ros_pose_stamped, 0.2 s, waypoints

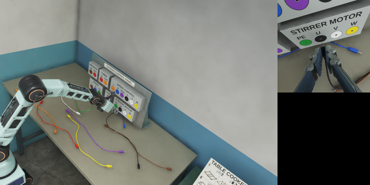R 705 -90 90, 71 -1 -70, 0 -100 1, 10. Base. Camera -176 -845 1072, 68 47 -57, 66 -72 20
pose: {position: {x: 0.7052, y: -0.0897, z: 0.0905}, orientation: {x: 0.923, y: 0.002, z: 0.385, w: 0.004}}
gripper: {position: 0.0102}
base: {forward: 0.0000, left: 0.0000, turn_left: 0.000}

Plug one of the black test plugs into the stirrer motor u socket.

pose: {position: {x: 0.7097, y: -0.0899, z: 0.0905}, orientation: {x: 0.923, y: 0.002, z: 0.385, w: 0.004}}
gripper: {position: 0.0000}
base: {forward: 0.0001, left: 0.0000, turn_left: 0.000}
